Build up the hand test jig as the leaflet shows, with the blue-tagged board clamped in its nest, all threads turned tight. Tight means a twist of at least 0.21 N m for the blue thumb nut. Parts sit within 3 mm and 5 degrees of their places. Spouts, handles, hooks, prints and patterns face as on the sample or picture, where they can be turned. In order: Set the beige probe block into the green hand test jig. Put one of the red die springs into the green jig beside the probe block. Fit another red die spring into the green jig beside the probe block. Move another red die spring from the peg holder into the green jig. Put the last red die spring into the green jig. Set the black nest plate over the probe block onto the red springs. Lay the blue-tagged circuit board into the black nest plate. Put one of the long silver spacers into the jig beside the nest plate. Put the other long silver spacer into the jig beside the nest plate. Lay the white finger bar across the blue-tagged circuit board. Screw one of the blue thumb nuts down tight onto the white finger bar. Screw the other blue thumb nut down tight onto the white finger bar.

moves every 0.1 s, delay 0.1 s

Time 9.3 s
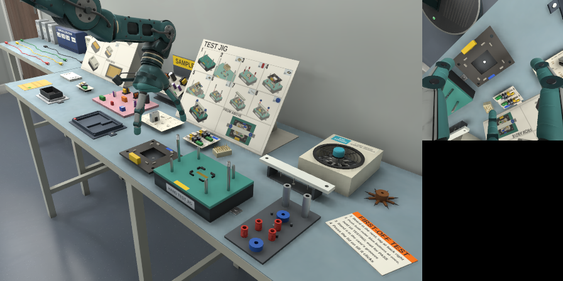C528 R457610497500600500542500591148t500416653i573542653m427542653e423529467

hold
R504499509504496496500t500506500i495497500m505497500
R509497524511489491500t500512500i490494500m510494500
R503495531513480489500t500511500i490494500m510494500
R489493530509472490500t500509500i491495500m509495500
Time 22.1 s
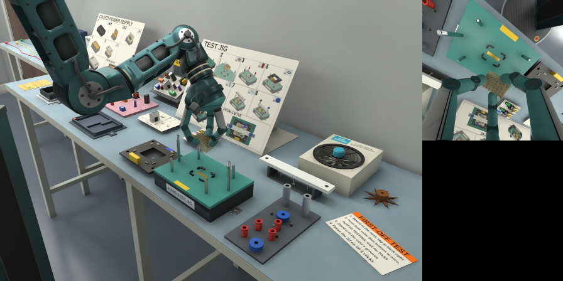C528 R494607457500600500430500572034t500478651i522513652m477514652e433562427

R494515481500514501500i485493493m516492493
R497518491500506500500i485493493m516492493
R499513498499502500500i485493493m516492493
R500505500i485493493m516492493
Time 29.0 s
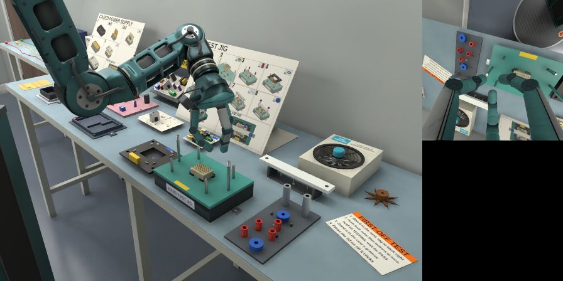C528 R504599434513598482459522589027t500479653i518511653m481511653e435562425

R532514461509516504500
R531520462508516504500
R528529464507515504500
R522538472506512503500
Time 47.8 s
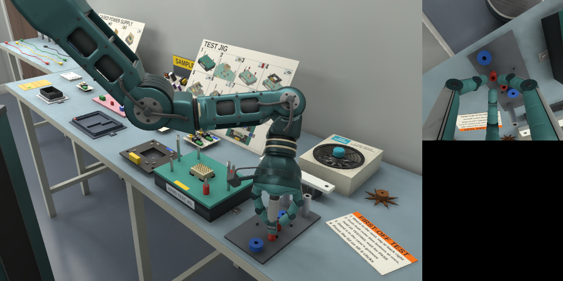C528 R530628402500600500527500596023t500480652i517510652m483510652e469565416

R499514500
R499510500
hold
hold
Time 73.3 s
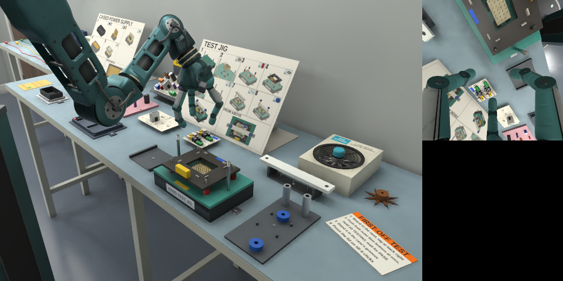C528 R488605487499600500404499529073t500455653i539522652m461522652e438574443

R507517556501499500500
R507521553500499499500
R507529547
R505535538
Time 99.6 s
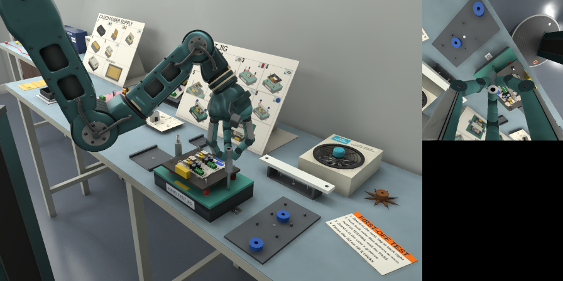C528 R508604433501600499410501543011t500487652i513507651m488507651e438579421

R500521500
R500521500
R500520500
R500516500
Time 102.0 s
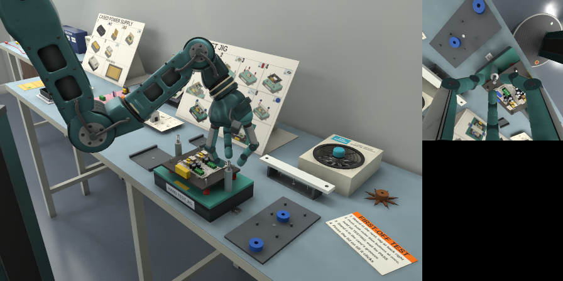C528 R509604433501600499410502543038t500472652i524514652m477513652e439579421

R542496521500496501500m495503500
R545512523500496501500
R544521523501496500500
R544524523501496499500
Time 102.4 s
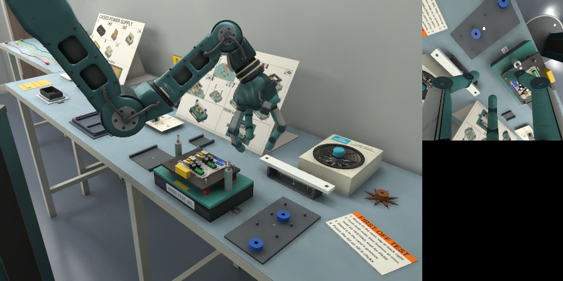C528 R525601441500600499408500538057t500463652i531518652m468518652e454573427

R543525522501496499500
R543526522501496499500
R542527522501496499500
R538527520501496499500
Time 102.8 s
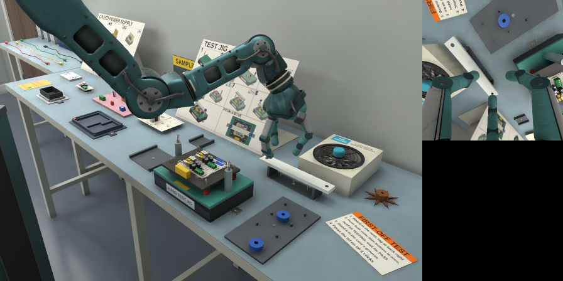C528 R543610450499600500406499533057t500463652i532518652m468518652e466565432

R526524514
R514520508500499499500
R505513503500499499500
R501505501
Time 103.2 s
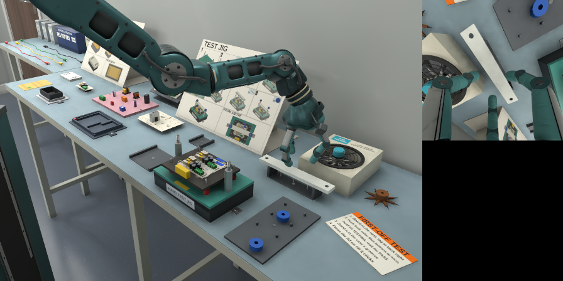C528 R554620456499600500404499530057t500463652i532518652m468518652e476555437

hold
hold
hold
hold
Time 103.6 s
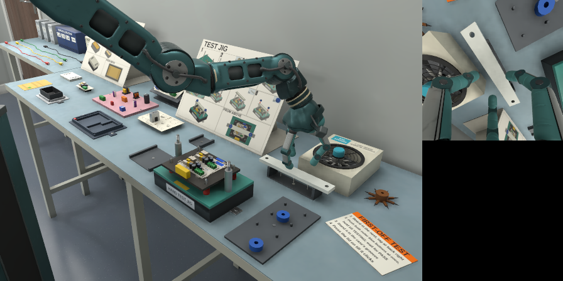C528 R554621456500600500404500529057t500463652i532518652m468518652e477554437

hold
R499508499500501500500
R499517498
R499521498
R500519499
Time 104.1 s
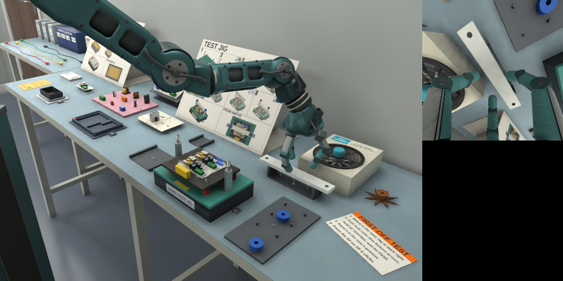C528 R554624456500600500404500530057t500463652i532518652m468518652e477554437

R500512500
hold
hold
hold
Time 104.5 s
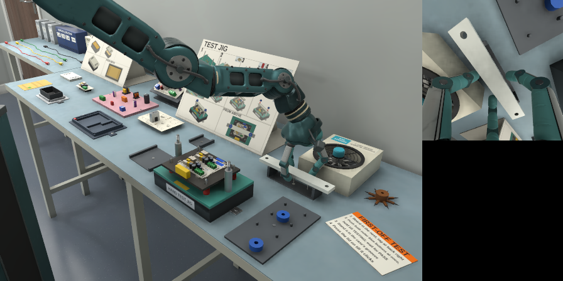C528 R554630456500600500405500530057t500463652i532518652m468518652e479552438

hold
Rt500504500i492495500m503498500
Ri492495501
Ri492495500
Ri491495499
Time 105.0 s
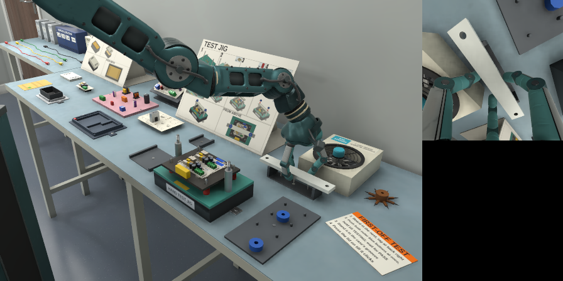C528 R554630456500600500405500530049t500466652i526515653m471517652e479552438

Rt500501500i491495499
Rt500502500i491495499m502499500
Rt500503500i489494498m503498500
Rt500504500i487493496m504497500
Rt500505500i486492494m505497500
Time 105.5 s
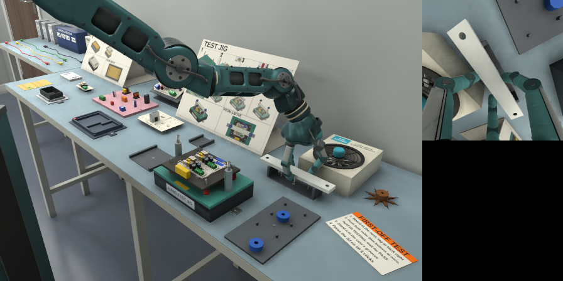C528 R554629456500600500404500530047t500466653i524514654m470517653e479552438

Rm506497499
hold
hold
R500491499
R498481499
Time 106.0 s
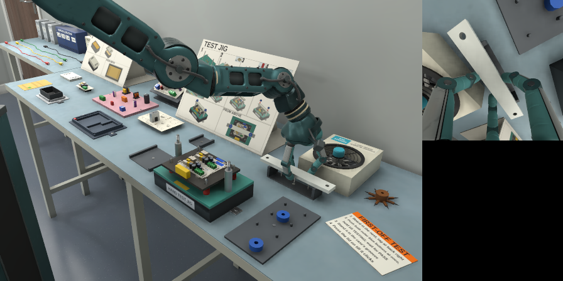C528 R554629456500600500405500530046t500467654i524514654m471517653e479552438

R490473499
R478470499
R466471497
R458474496
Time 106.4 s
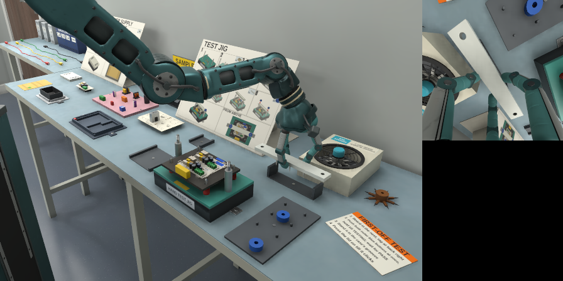C528 R548619455500600500405500530046t500467654i524514654m471517653e472560436

R452479496
R450481496
R449483496
R449484496
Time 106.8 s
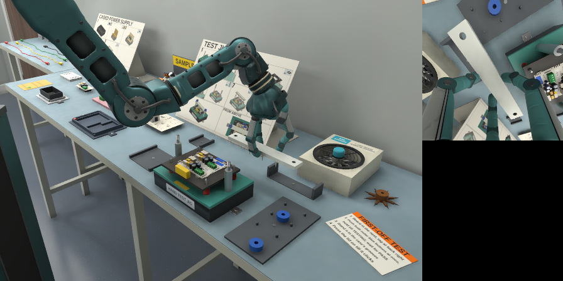C528 R529610453501600501404500530046t500467654i524514654m471517653e456571432

R449484496
R449484496
R450485496
R452487496
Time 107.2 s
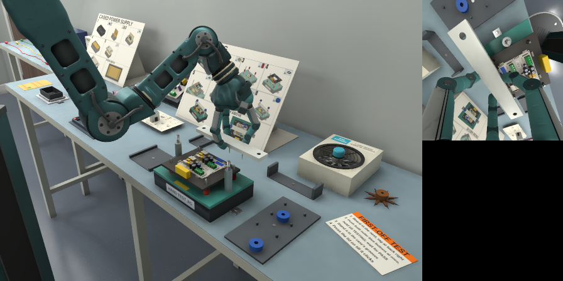C528 R508603452501600501404501530046t500467654i524514654m471517653e442577428

R461494497
R475503498
R489507499
hold
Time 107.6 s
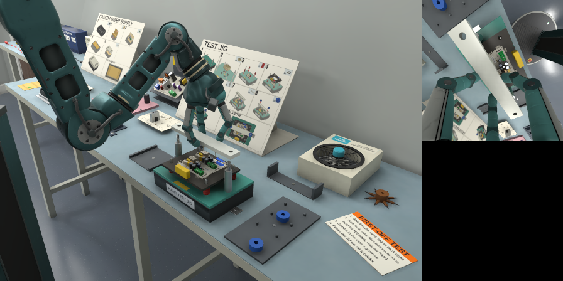C528 R494602451500600500405500530046t500467654i524514654m471517653e432580424

hold
hold
R500500500
hold
hold
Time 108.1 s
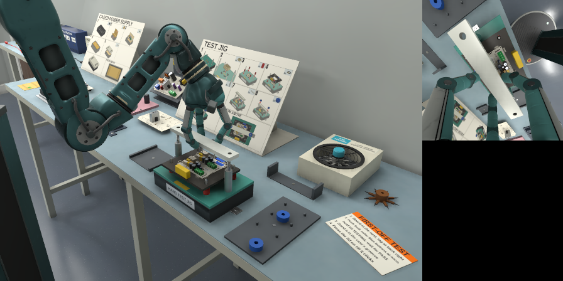C528 R494603451500600500405500530046t500467654i524514654m471517653e431580423

R499502500501500499500
R498504499
R498508499501500499500
R499512500
R499515500
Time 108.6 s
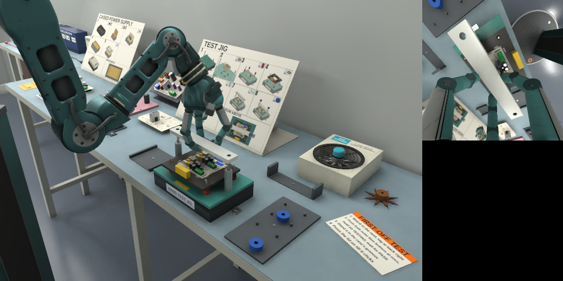C528 R493605450501600501405501530046t500467654i524514654m471517653e430581422

R500514500
R500511500
R500508500
R500505500
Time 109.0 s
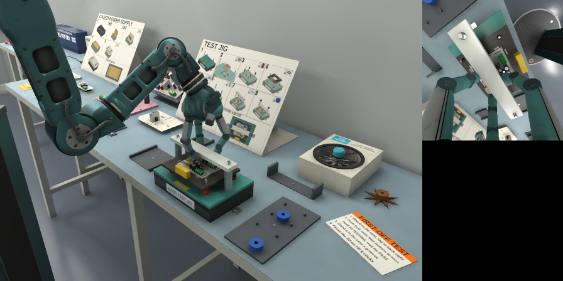C528 R493610450501600502405501530046t500467654i524514654m471517653e427581420

hold
R500500500
hold
hold
Rt500500499i498499499m500500499
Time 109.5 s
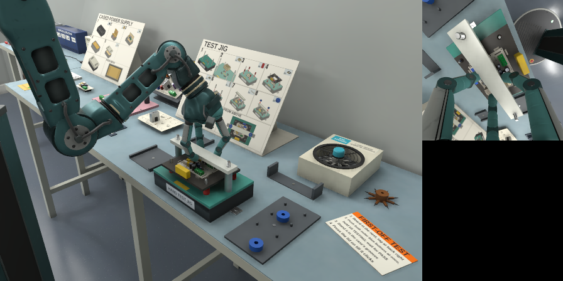C528 R493611450501600502405501530046t500467654i524514654m471517653e427581420

R500499500t500499500i499500500m501500500
Ri501500500m499500500
Rt500499500m498501500
Rt500498500i501501499m498501500
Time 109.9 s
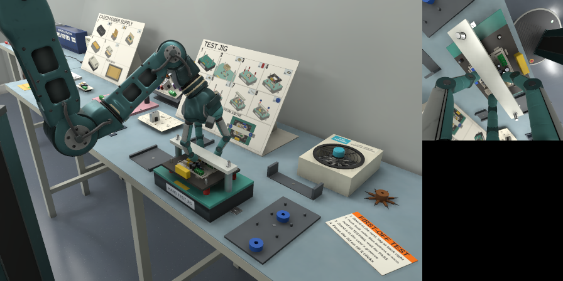C528 R493611450501600502405501530049t500466654i526515655m470517653e427581420

Rt500497500i502501499m497502500
Rt500492499i510506498m494504499
Rt500495499i509505499m496502499
Rt500499499i506503499m499501499
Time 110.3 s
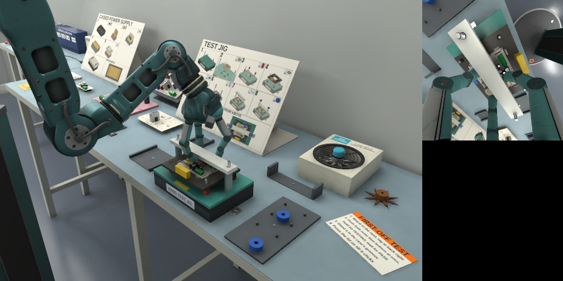C528 R493611450501600502405501530061t500460653i531518653m466520653e427581420

R500499500t500502500i501501500m502499500
R500494500t500502500e500494500
R500485500e499485500
R500477500t500501500e500478500
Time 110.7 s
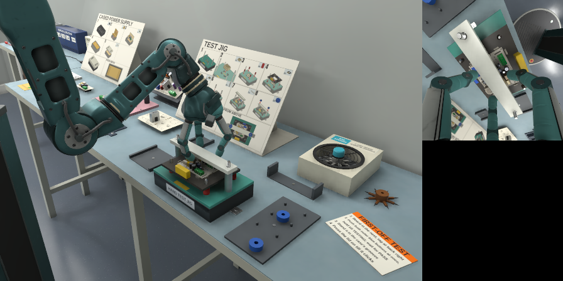C528 R493609450501600502405501530062t500461653i534520653m466519653e427581420

R500473500e501477501
R500474500e501478501
R500476500e501478501
R500479500e499478500
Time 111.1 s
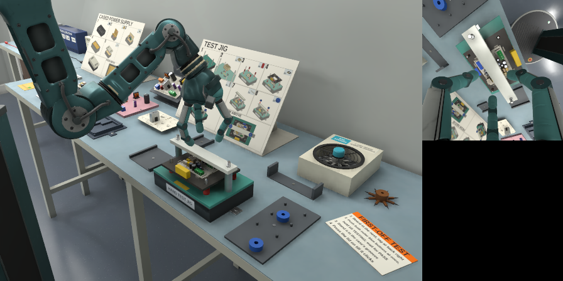C528 R493599450501600502405501530061t500462653i534520653m467519653e427572420

R500484500e497478498
hold
hold
hold
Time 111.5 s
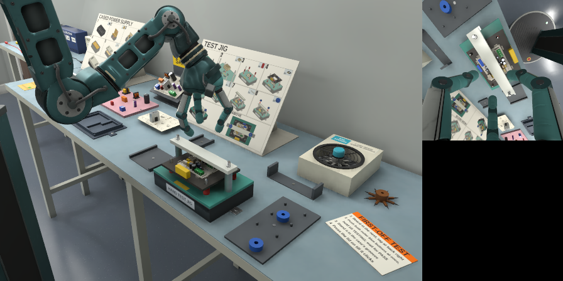C528 R493594450501600502405501530061t500462653i534520653m467519653e427563420

hold
hold
R505502491500502500500
R510504480500505500500
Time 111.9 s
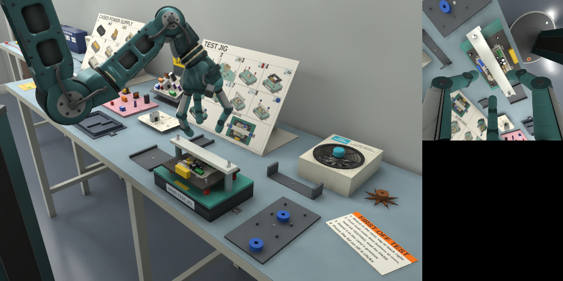C528 R494594450501600502405501530061t500462653i534520653m467519653e427564420

R516508467500508500500
R521510458500511500500
R524512453499512500500
R525512452499512500500
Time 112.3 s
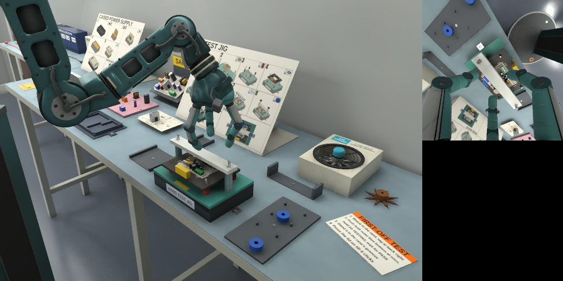C528 R500597436501600502409500541061t500462653i534520653m467519653e427564418

R525512452499512500500
R524512451499513500500
R524513452499513500500
R524516452499512500500
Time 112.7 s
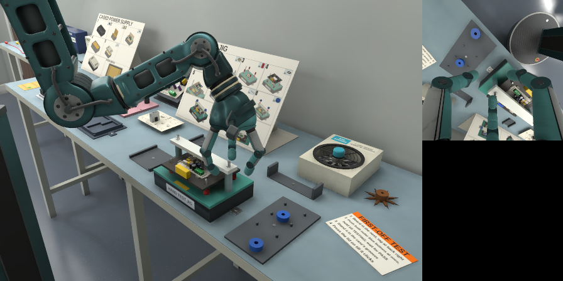C528 R510602416500600501418500557061t500462653i534520653m467519653e432563416

R523522456499511500500
R521530460499510500500
R516539470499508500500
R511543479499506499500
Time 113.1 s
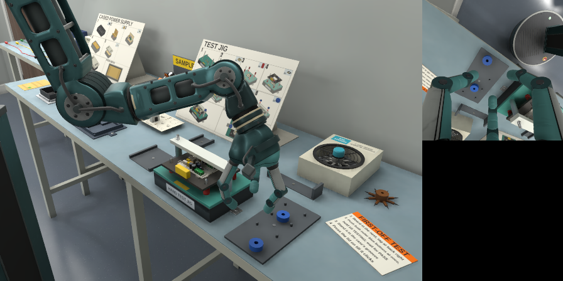C528 R519613399500600501427499569061t500462653i534520653m467519653e440562413

R505538490
R502528497
R500515500
R500505501
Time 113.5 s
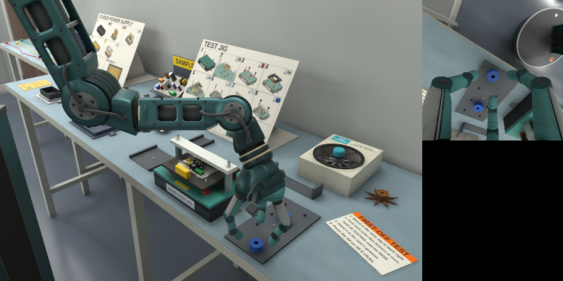C528 R521627395500600500430500571061t500462653i534520653m467519653e443561412

hold
hold
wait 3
R500501500t500506500i494497500m505497500
Rt500508500i493496500m506496500
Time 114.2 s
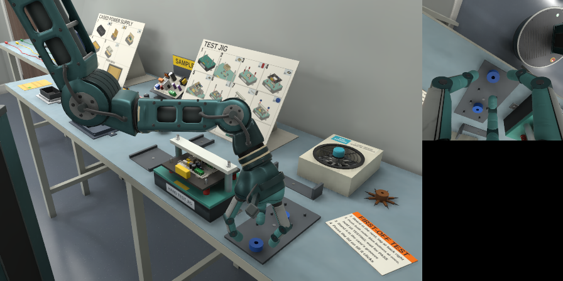C528 R521627395500600500430500571061t500462653i534519653m467519653e443561412

Rt500507498i490494497m509495497
Rt500502500i498499500m502499500
Rt500502500i499499500m501499500
R500501500t500509497i489494496m511494496
